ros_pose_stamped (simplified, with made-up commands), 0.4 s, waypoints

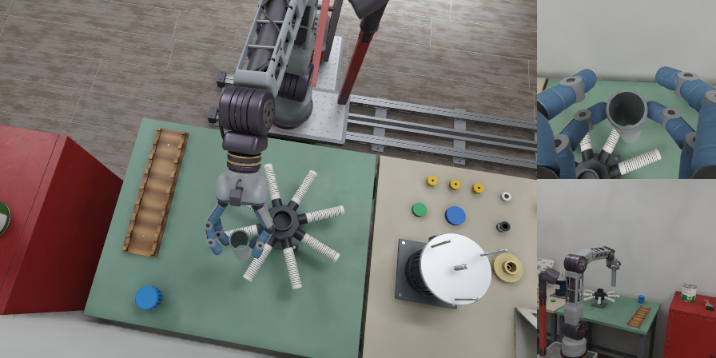R 876 -28 1092, 82 6 -57, 7 -100 1, 54, tips 18 -35 146, 18 35 147, -18 25 146, -18 -25 146. Base. Camera 963 46 1804, -30 -5 -95, -17 99 0
pose: {position: {x: 0.8762, y: -0.0278, z: 1.0916}, orientation: {x: -0.886, y: -0.034, z: -0.461, w: 0.013}}
gripper: {position: 0.0538}
thumb: {thumb_x: 0.0181, thumb_y: -0.0348, thumb_z: 0.1464}
index: {index_x: 0.0184, index_y: 0.0350, index_z: 0.1468}
middle: {middle_x: -0.0184, middle_y: 0.0250, middle_z: 0.1459}
ring: {ring_x: -0.0184, ring_y: -0.0249, ring_z: 0.1459}
base: {forward: 0.0000, left: 0.0000, turn_left: 0.000}

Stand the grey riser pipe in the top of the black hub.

pose: {position: {x: 0.7838, y: 0.0451, z: 1.0962}, orientation: {x: -0.887, y: -0.003, z: -0.461, w: -0.005}}
gripper: {position: 0.0537}
thumb: {thumb_x: 0.0181, thumb_y: -0.0344, thumb_z: 0.1465}
index: {index_x: 0.0184, index_y: 0.0353, index_z: 0.1470}
middle: {middle_x: -0.0184, middle_y: 0.0049, middle_z: 0.1398}
ring: {ring_x: -0.0184, ring_y: -0.0049, ring_z: 0.1397}
base: {forward: 0.0000, left: 0.0000, turn_left: -0.001}
